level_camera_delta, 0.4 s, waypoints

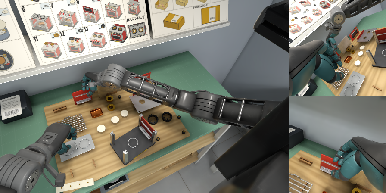R -201 672 537, -36 93 -12, -50 -8 86, 21, tips 15 29 124, 24 65 125, 6 65 125, -10 40 66. L -193 589 256, 4 97 25, -14 25 -96, 15, tips 15 -32 124, 24 -62 125, 7 -62 125, -10 -40 66. Base. Camera 798, 7 79 61, 100 -9 0

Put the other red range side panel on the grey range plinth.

R471506520498504500501t500500500i500500500m500500500r500500500 L493499497501498500501t500500500i500501500m500500500r500500500 B500500500
